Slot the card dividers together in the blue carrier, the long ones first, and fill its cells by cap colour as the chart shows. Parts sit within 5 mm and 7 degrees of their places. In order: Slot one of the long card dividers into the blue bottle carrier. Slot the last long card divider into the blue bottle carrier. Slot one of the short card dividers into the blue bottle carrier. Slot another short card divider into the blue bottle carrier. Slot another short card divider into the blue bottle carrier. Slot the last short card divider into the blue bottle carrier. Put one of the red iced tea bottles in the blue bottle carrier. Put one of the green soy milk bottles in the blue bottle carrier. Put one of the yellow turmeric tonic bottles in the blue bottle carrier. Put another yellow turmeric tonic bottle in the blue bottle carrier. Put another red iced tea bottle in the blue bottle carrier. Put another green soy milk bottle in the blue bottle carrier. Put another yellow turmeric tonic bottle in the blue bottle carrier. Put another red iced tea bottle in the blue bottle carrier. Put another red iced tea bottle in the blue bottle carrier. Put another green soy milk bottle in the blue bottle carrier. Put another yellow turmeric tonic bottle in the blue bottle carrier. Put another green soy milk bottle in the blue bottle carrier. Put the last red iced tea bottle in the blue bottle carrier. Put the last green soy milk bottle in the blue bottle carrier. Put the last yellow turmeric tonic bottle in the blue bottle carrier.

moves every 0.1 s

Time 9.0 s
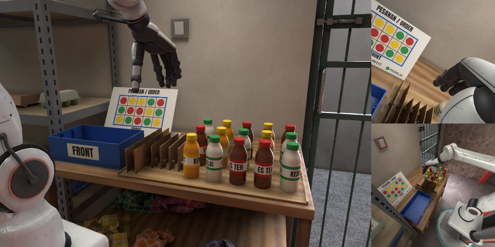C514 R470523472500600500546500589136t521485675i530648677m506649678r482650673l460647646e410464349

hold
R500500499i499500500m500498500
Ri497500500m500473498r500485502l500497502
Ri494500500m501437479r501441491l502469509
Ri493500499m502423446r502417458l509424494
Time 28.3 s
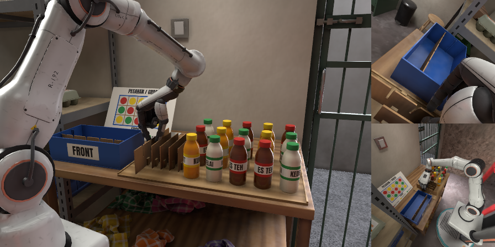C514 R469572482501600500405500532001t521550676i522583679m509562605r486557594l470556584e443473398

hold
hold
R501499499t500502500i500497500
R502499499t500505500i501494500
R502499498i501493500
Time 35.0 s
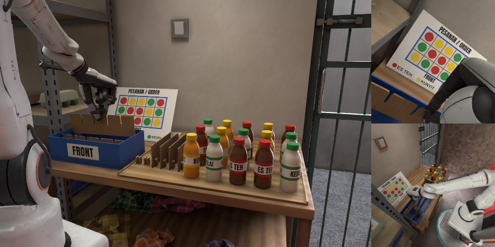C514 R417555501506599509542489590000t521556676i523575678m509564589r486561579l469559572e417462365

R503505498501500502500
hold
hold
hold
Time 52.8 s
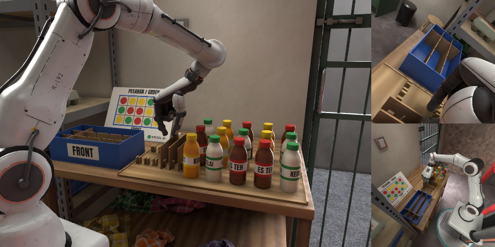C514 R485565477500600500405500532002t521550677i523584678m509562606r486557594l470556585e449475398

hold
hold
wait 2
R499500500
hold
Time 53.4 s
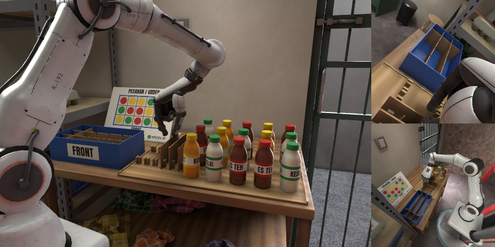C514 R485565477501600500405501532002t521550677i523584678m509562606r486557594l470556585e449475398

hold
hold
R499503499
R498508500
R498511500
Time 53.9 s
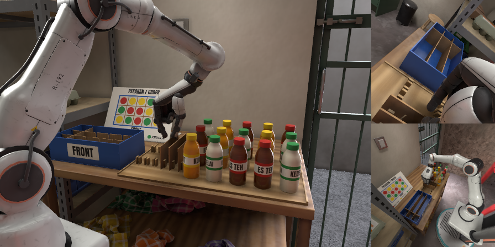C514 R484567477500600500405501532002t521550677i523584678m509562606r486557594l470556585e449475398

R498512499
R499512499
R499509499
R500505499
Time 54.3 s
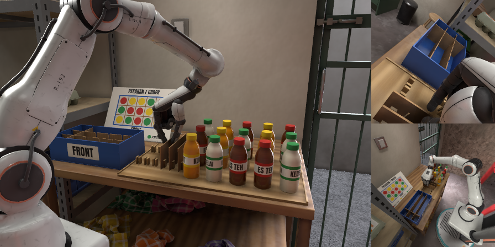C514 R484572477501600500405501532002t521550677i523584678m509562606r486557594l470556585e450476399

hold
hold
hold
R500499499t500505500i500496500
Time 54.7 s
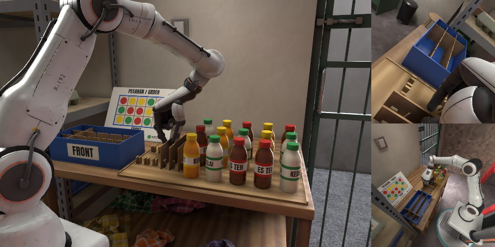C514 R484572477501600500405501532002t521550677i523584678m509562606r486557594l470556585e450476399

R501499498
R502499498t500505500i500495500
R502499499t500504500i500495500
R501499499t500504500i500495500
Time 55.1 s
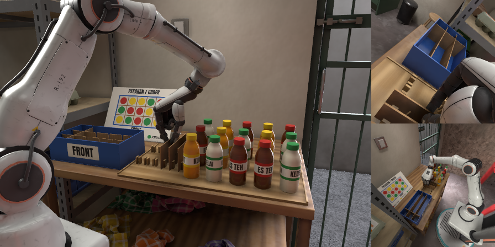C514 R485572477500600500405500532000t521555677i523578679m509562606r486557594l470556585e450476399

Rt500504500i501495500
Rt501503498i501496498m500500499
R500500499t501510496i502489496m500500496r500501496l500500497
Rt502516494i503484493m500499495r500500496l501500496
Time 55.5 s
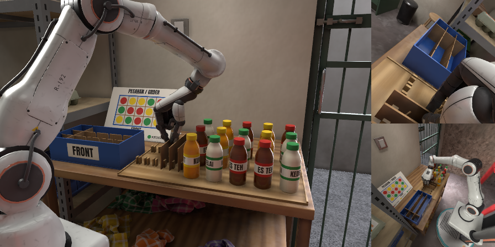C514 R485572477500600500405500532000t522556676i523576678m509562604r486557593l470556584e450476399

R500498499t502517494m500500495r500500496
R500490499i503484493m500500495r500500496l501501496
R498480499i502484494m500500496r500500496
R491468501m500500496r500501496l501501497
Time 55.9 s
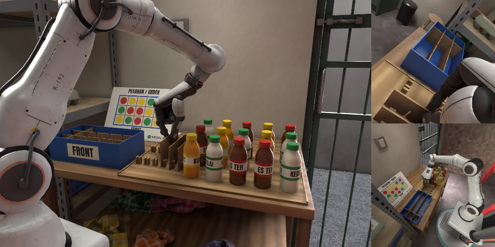C514 R484567477500600500405500532000t522557676i523576678m509562597r486557587l470557578e449476398

R480460504m500500496r500501496l500501497
R466462507501501501500
R456471509501502501500m500500496r499501496l500501497
R452475510501502501500
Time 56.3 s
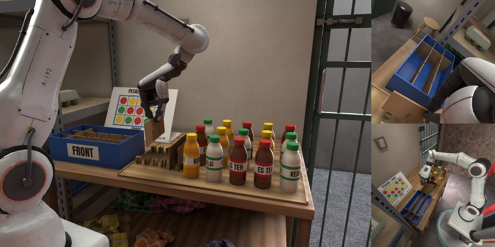C514 R469552481500600501406500534000t521557676i523576678m509562592r486558582l470558575e441471393

R452476510502501502500m500501496r499501497l500501497
R450478510502501502500
R450481510502502502500m500502498r500502498
R449487510502502502500
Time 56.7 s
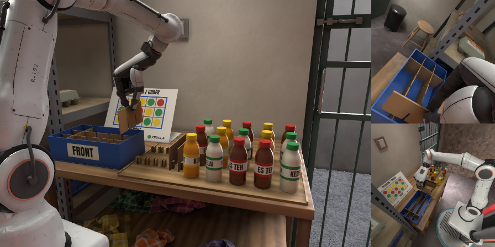C514 R447543486499600503407498536000t521557676i523576678m509564589r486560580l469559572e431467388

R447495511502502502500
R446502511503502502500
R448506511503502502500
R449508511503502502500
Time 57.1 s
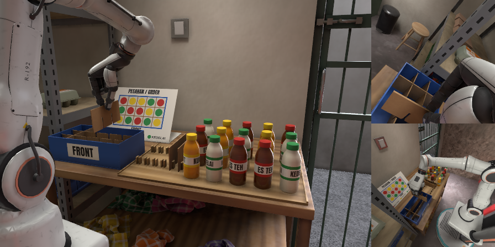C514 R424544492498600506408496539000t521557676i523576678m509564589r486560580l469559572e425465384

R452508510503502502500
R463506507
R476503504502501502500
R490502502
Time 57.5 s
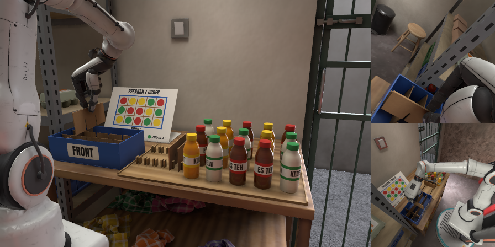C514 R410547495497600507409494540000t521557676i523576678m509564589r486560580l469559572e422464383

hold
R501500499
hold
hold
hold
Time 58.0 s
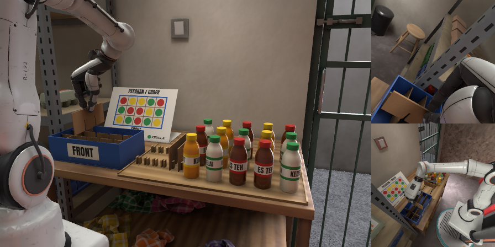C514 R409547495496600508409493540000t521557676i523576678m509564589r486560580l469559572e422464382

hold
R501499499
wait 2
R501500499
hold
R501501499
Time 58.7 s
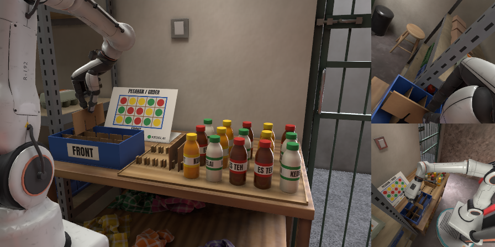C514 R409547495496600508409493540000t521557676i523576678m509564589r486560580l469559572e422464382

R500502499500499500500
R500505500500498500500
R500508500
R500509498500499500500
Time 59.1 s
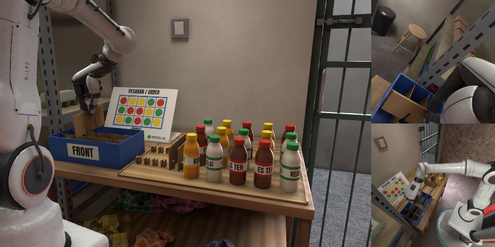C514 R409550496496600508408493539000t521557676i523576678m509564589r486560580l469559572e422465384

R500508497
R500507497
R500507498
R501507500499500501500
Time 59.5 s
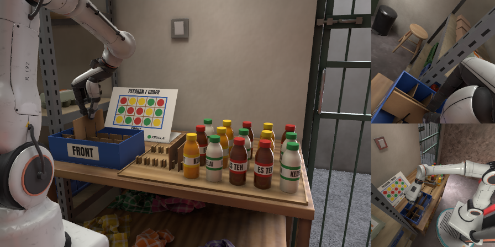C514 R409553495495600508408493538000t521557676i523576678m509564589r486560580l469559572e422465384

R501509503497500501500
R502509503496500501500
R501507502497500501500
R501503501
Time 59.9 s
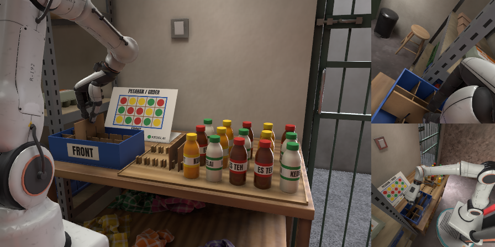C514 R409557496494600503408493538000t521557676i523576678m509564589r486560580l469559572e423466389

hold
R501499499500500500500
hold
hold
R500506499
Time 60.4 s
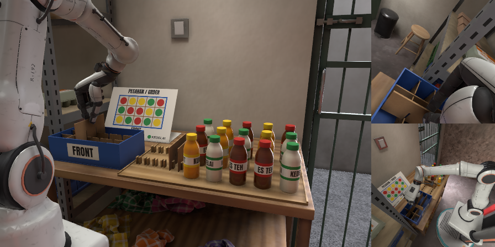C514 R409558496494600503408493538000t521557676i523576678m509564589r486560580l469559572e424466390

R500514498
R500520498
R500522499
R500523499
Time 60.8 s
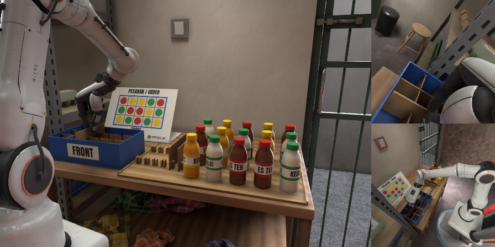C514 R409566496494600502408493538000t521557676i523576678m509565589r486560580l469559572e424467392

R501521499
R501515499
R501510499
R500504499
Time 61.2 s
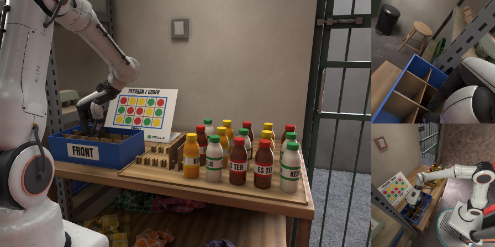C514 R409573496493600502408493538000t521558676i523576678m509565589r486560580l469559572e425468395

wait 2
Rt501508498i501492497
Rt501500500i500499500
R500500499t500499500i500501500
Rt500498500i500502500
Rt500498500
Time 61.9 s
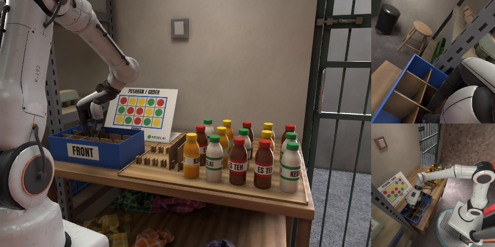C514 R409574496494600503408493538000t521555676i523577678m509565589r486560580l469559572e425468395

R501497499t500498500i499503500
R501491499t500495500i499505500m500497504r500500504l500500503
R502484498t500496500m500499505r500498505l500498505
R512477495m500498510r500496506l501497509
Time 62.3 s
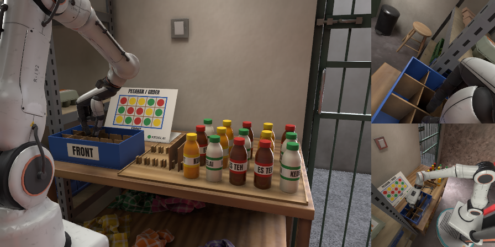C514 R409570496494600503408493538000t521551676i523582678m509563593r486560583l469558575e425468394

R524474492500499499500i500502500m499500507r500498508
R537482490m499500504l500500504
R546492488499499499500m500500503r500501505l501500503
R549499487498499499500m500500503r500500503
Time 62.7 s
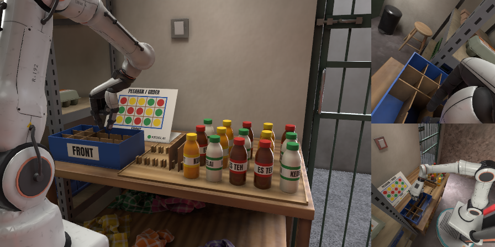C514 R424563492495600503407494537001t521550676i523583678m509562600r486557591l469556582e427467391

R549500487498499499500m500500503r500500503
R550499487499498498500m500500503l500500501
R550500486m500500503
R549500486499499498500
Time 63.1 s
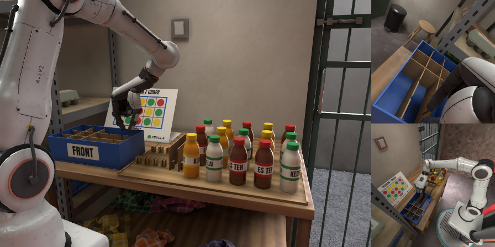C514 R445563487496600503407495536001t521550676i523584678m509562604r486557594l470556584e433468392

R549500487498499498500
R550500487498498498500
R550500487
R549500486499499498500
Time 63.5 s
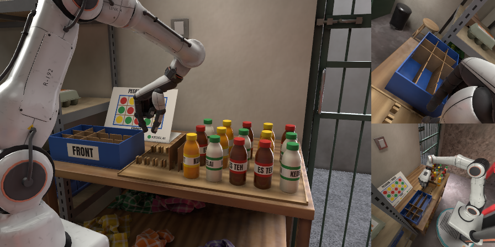C514 R469563480497600501406497534001t521550676i523584678m509562605r486557594l469556584e441471395

R549500486499499497500
R547500487
R543501488498499498500
R533504491
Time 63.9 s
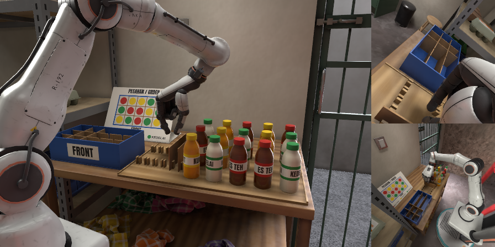C514 R487563476499600501406499533001t521550676i523584678m509562605r486557594l469556584e450475397

R519506495499499499500
R508504497
hold
R500499499
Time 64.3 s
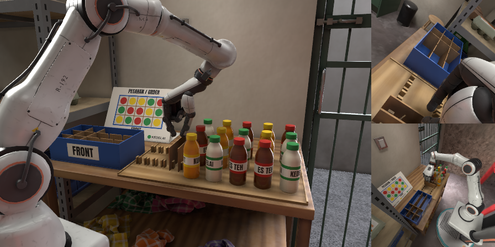C514 R492565474500600500405500532001t521550676i523584678m509562605r486557594l469556584e453477398

hold
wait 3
R498499499
hold
hold
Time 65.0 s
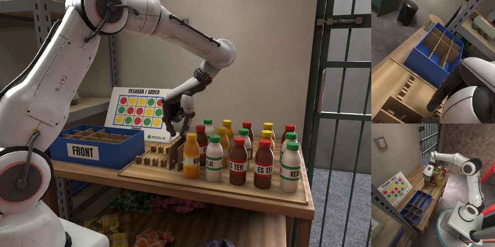C514 R492565474500600500405500532001t521550676i523584678m509562605r486557594l469556584e453477398

hold
R498503500
R497508500
R497512500
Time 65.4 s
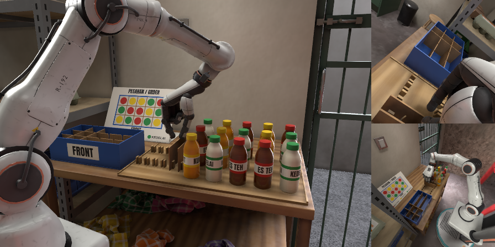C514 R491566475500600500405500532001t521550676i523584678m509562605r486557594l469556584e453477399

R498513500
R499511499
R500509499
R500505499
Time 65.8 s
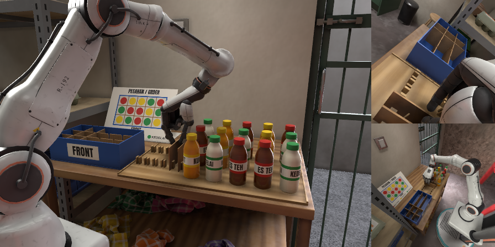C514 R491572475500600500405500532001t521550676i523584678m509562605r486557594l469556584e453478399

hold
hold
hold
hold
R501499499t500504500i500496500
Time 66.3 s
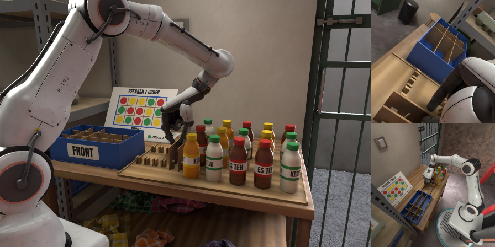C514 R491572475500600500405500532001t521550676i523583678m509562605r486557594l469556584e453478399

R502499498
R502499498i500495500
R501499498t500503500i500495500
R501499499t500503500i500495500
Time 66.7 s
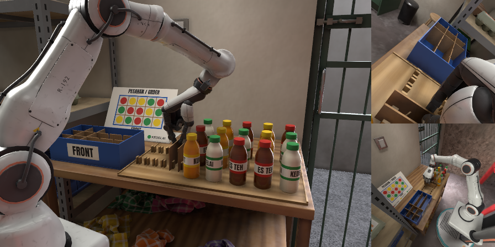C514 R492572474500600500405500532000t521555676i523578679m509562605r486557594l469556584e454478399

Rt500503500i501495500
Ri501496498
R499500499t501508497i502490496m500500497r500500497l501500498
Rt502515494i503485493m500500495r500500496l501501496
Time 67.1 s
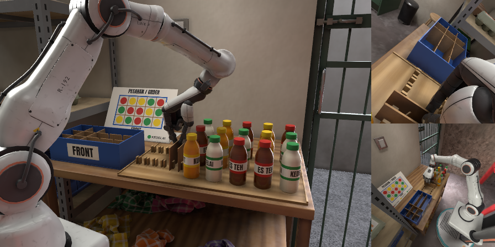C514 R492572474500600500405500532000t521556676i524575678m509562603r486557592l470556583e454478400

R499498499t502517494i503484494r500500496
R500492499m500500495r500500496l501501496
R499484500m500500496r500500496l501501497
R493472501m500500496r500500496l500501497
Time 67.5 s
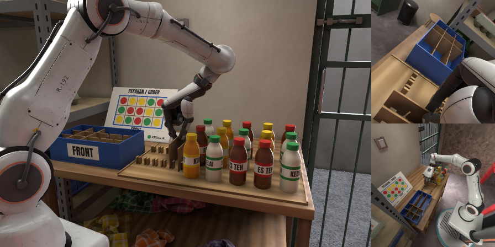C514 R492568474500600500405500532000t522557676i524575678m509562597r486557587l470558578e453478399

R484464502501501500500m500500496r500501496l500501497
R471465505
R460475508501501501500m500500496r499501496l500501497
R454481510501501502500m500500496r499501496l500501497
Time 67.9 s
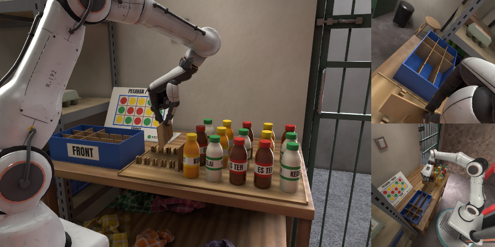C514 R478555478500600502406499533000t521557676i525575678m509562592r486558582l469559575e445472394

R453482509501502502500
R452483509502502501500m500501497r500502498l500500498
R453486509502501501500
R452489509502501502500
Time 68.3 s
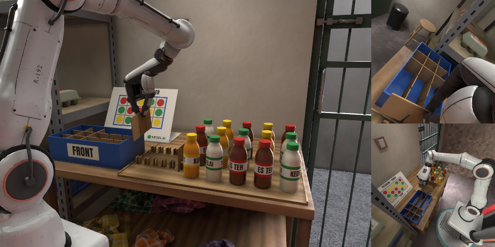C514 R459549482499600503406498535000t521557676i525575678m509563589r486560580l469559572e435468389

R452493509503502502500
R451496510503502502500
R451498510502502502500
R453500509502502502500
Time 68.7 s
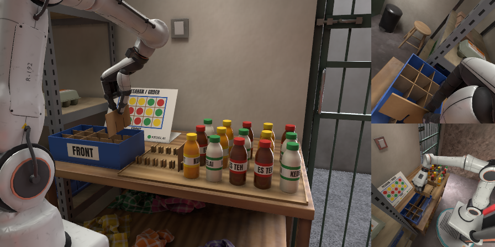C514 R436547488498600505408496538000t521557676i525575678m509563589r486560580l469559572e428465384

R456500508503501502500
R467499506503501502500t503515495m500501500r499501499
R480499504
R491499501
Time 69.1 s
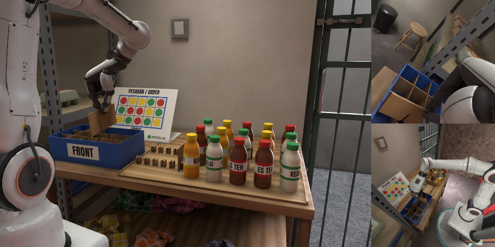C514 R423547491497600508408494539000t522557676i525575678m509564589r485561579l469559572e424464382

R498500500
hold
hold
hold
hold
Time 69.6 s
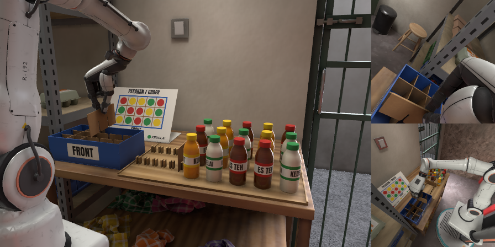C514 R422547491496600508408493539000t522557676i525575678m509564589r485561579l469559572e424464381

R501499498
hold
hold
R501500499
Rt504515495
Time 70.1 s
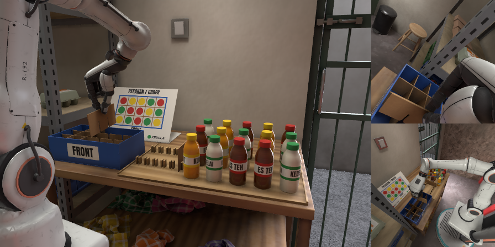C514 R423547490496600508408493539000t522557676i525575678m509564589r485561579l469559572e424464381

hold
hold
R500500499501501501500
R500502499501502501500
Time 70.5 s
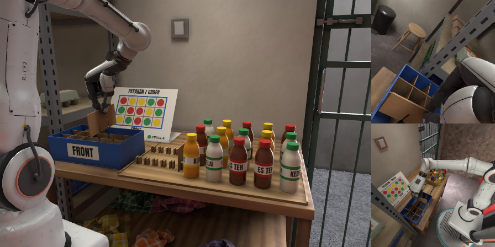C514 R423547490495599509409492540000t522557676i525575678m509564589r485561579l469559572e424464381

R501504500502503501500
R500505500502503502500
R500507499
R500508498501501500500
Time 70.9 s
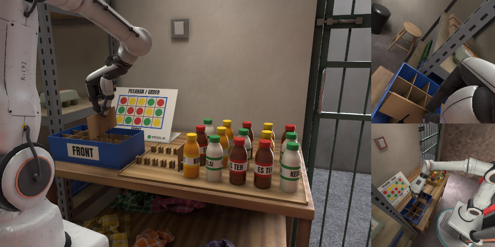C514 R423550491494599511410490543000t522557676i525575678m509564589r485561579l469559572e424464380

R500508497
R500507497
R500507499500500501500
R501508501498500501500
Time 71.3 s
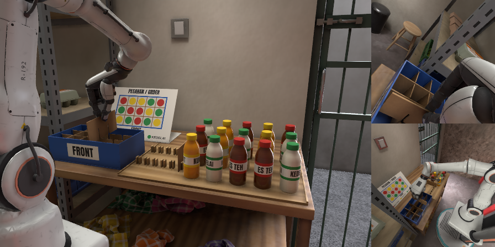C514 R422554490493599511411489543000t522557676i525575678m509564589r485561579l469559572e424464380

R501510502497500501500
R501509503496500501500
R501506502497500501500
R501502501
